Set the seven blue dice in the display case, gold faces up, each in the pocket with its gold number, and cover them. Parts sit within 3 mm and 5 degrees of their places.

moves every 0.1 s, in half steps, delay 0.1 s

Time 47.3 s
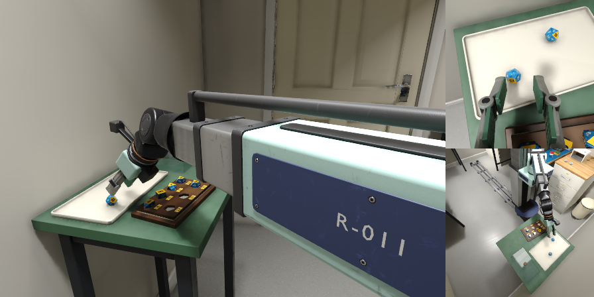C518 R434573395439564547559496581037e484536347

R487510496515520528500
hold
hold
R500502500500500502500
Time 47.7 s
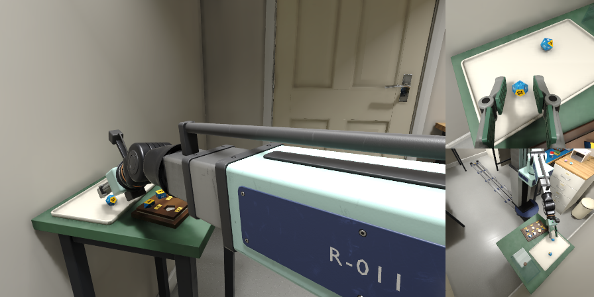C518 R432574395437550559568500573037e484542342

hold
hold
hold
R496514503
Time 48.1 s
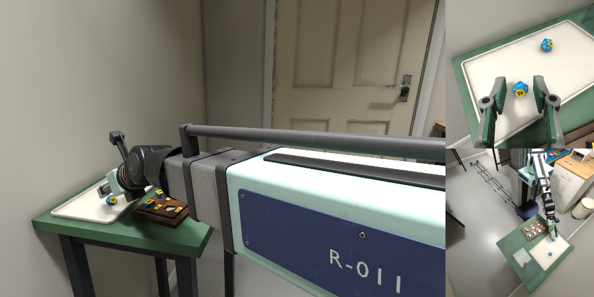C518 R432574395437550559568500573037e485543342

R493528505
R491534508
R493532507
R495524505
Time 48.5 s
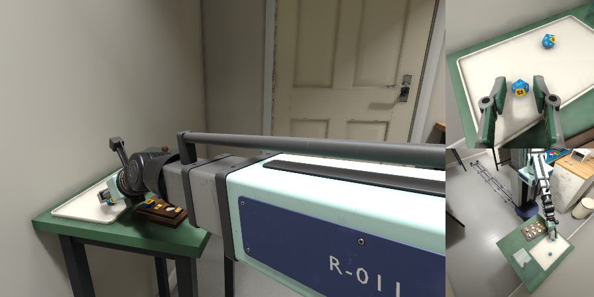C518 R431579396437550559568500573037e483547344

R497516505
R496510503
R498504502500500500485
hold
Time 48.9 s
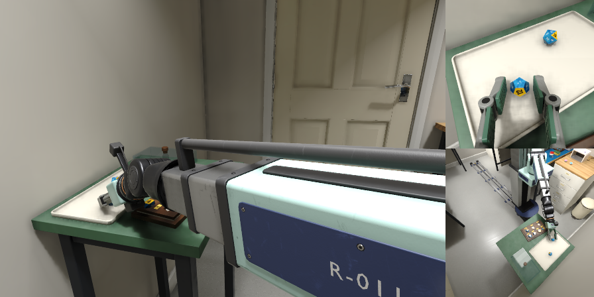C518 R430581396437550559568500573037e483549344

hold
hold
R500498500
R500486500500500500495
R502474498500500498500
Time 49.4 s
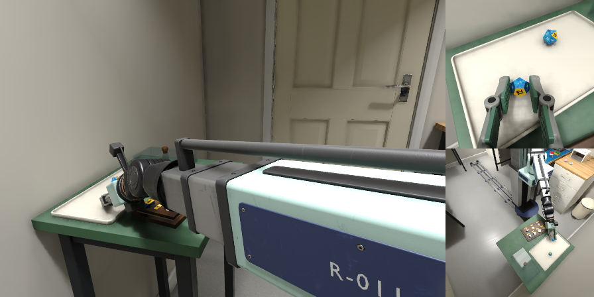C518 R430581396437550559568500573026e483548344

R504466497496490487500
R511466496491480473500
R529464493487468458500
R552464485485458446500
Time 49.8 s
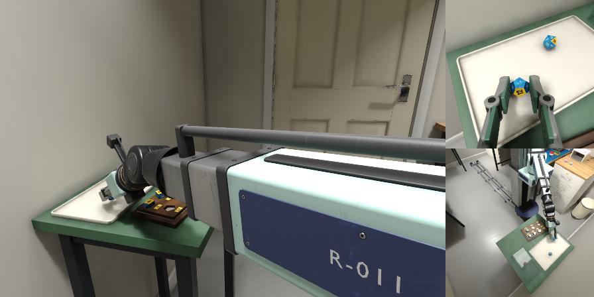C518 R431576396438558553563496578026e483538348

R577466477481452438500
R596472470481448434500
R609482463480446432500
R613492461480448430500
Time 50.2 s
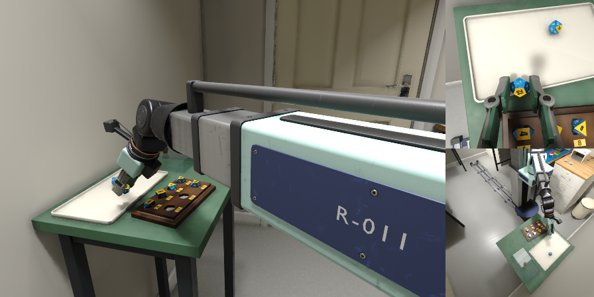C518 R445570392452582530535486593026e488523356

R607504464480448430500
R596514468480450432500
R571520476481454438500
R546522484483462448500
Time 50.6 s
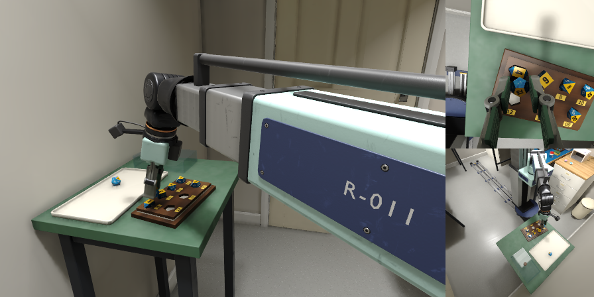C518 R463571385483598510499490600026e486517360

R523520492487472460500
R510516496491480473500
hold
R502504500499496494500
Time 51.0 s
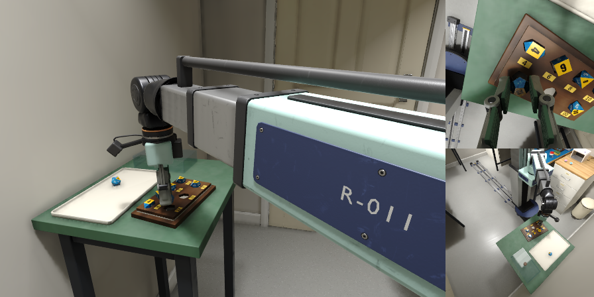C518 R467574384504600501482500598026e479519363

hold
hold
hold
R498504502
R498508502498500502500
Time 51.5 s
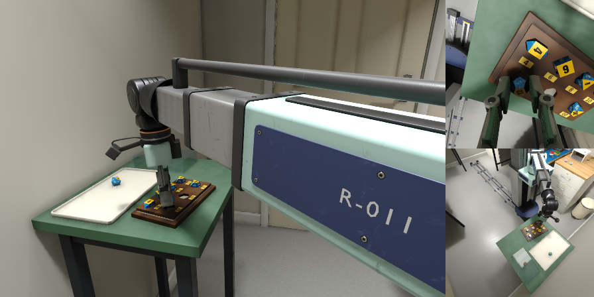C518 R467574384506600501481500598026e479519364

R498514502
R500516500
R500516500
R500512500
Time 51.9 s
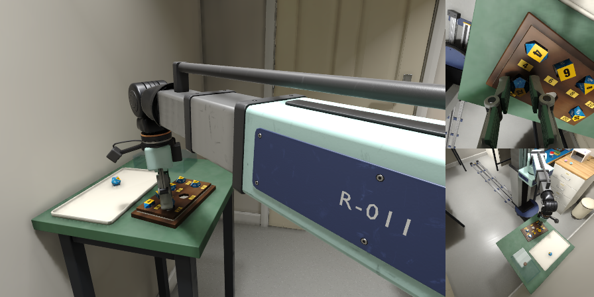C518 R467577384505600500481501598026e479521364

R500508500
R500506500500500500510
R500504500500500500505
hold
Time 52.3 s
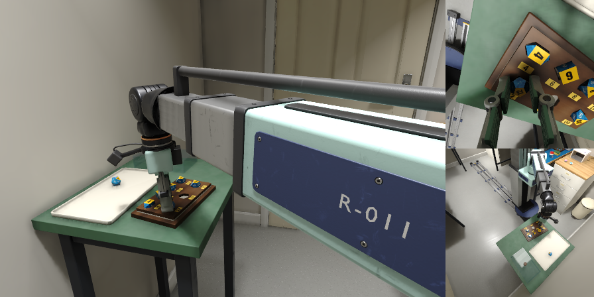C518 R467578384505600500481501598027e479522364

hold
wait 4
R500480500
R498462502
R484458515499502508500
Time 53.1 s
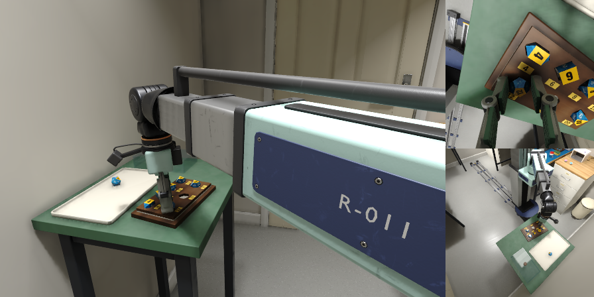C518 R467577384505600500481501598031e479520364

R467466532499504516505
R444478554497508531500
R427484571497512541500
R415490583496514547500
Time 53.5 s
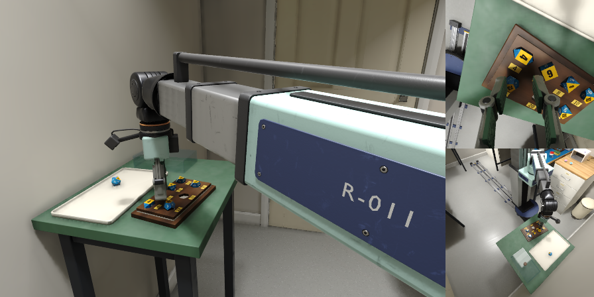C518 R460571390493600499484499599036e479516372

R409494588496514547500
R406498591496512547500
R404502593497512545500
R404506591498512547500
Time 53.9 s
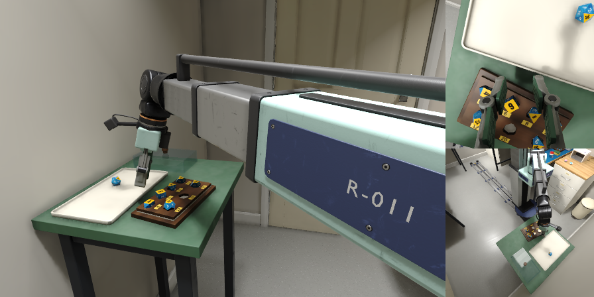C518 R445570406466594498492499600036e477519387

R407508587498514547500
R420510576497512545500
R434512566498510539500
R451514547498506525500
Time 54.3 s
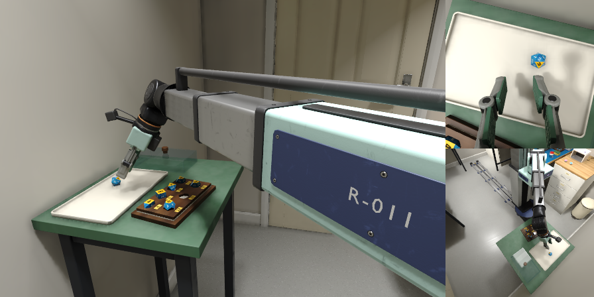C518 R429571420442582500500500600036e475526400

R469514530
R484510513
R493506505500502502500
hold
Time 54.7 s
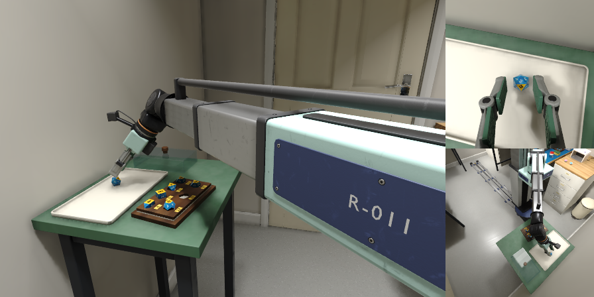C518 R424573425436577501502500600036e473530403

R500500500
hold
hold
R498514500
R494528499
